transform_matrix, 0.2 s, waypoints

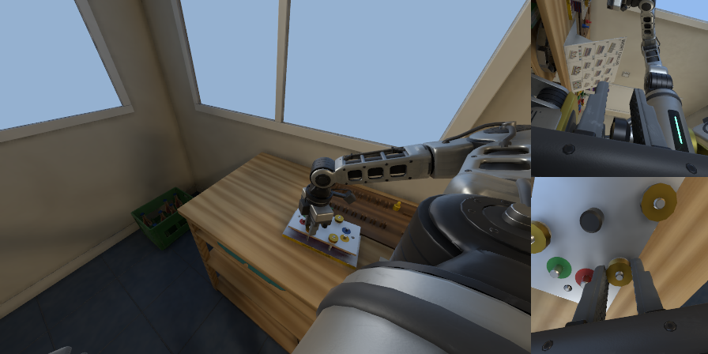R 277 -401 864, 0 0 -100, -84 54 0, 25. L 302 102 1001, -32 -95 0, -1 0 100, 25. Base. Camera 106 -58 1319, 60 -54 -59, -67 -75 0
right matrix: -0.539 -0.842 0.003 0.277 -0.842 0.539 0.003 -0.401 -0.004 -0.001 -1.000 0.864; gripper: 0.025
left matrix: 0.949 -0.007 -0.316 0.302 -0.316 0.003 -0.949 0.102 0.007 1.000 0.001 1.001; gripper: 0.025
base: 0.000 0.000 0.000

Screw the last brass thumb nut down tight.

right matrix: -0.732 -0.681 -0.009 0.275 -0.681 0.733 0.003 -0.402 0.004 0.008 -1.000 0.864; gripper: 0.000
left matrix: 0.949 -0.005 -0.315 0.302 -0.315 0.007 -0.949 0.102 0.007 1.000 0.005 1.001
